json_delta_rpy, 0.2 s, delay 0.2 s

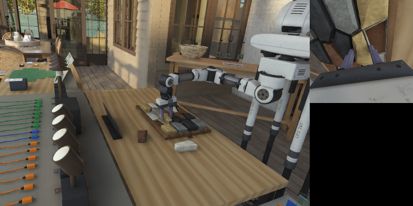R 678 -283 52, -14 -3 -99, 99 2 -14, 45. Base. Camera 1261 737 564, -41 -84 -35, -91 41 8

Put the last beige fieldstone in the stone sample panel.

{"arm": {"position": {"x": -0.2, "y": 0.1, "z": 0.7}, "grip": 0.55}}
